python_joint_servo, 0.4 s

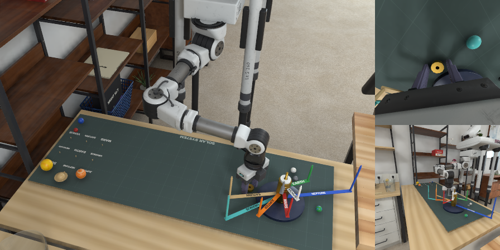R joints 20 83 -96 106 -98 86 -152, 647 267 23, 0 0 -100, -85 53 0, 43. Torso joints 641. Base. Camera 1542 305 1086, -72 -21 -66, -29 96 0
arm.servo_j([0.347, 1.452, -1.673, 1.841, -1.716, 1.504, -2.644])
arm.gripper.move(0.043)
torso.move(0.641)
base.move(0.000, 0.000, 0.000)

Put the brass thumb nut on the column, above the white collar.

arm.gripper.move(0.000)
